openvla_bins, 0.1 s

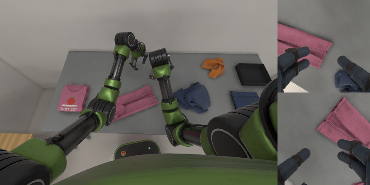R 97 -119 795, -7 39 92, -38 84 -39, 44, tips 0 -31 145, 12 30 147, -12 30 147. L 6 -176 823, 7 49 87, 77 -58 26, 45, tips 0 32 145, 12 -31 147, -12 -31 147. Base. Camera 902, 0 -44 -90

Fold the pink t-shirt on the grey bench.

128 128 128 128 128 128 89 128 128 128 128 128 128 128 128 128 128 128 128 128 128 128 91 128 128 128 128 128 128 128 128 128 127 147 120
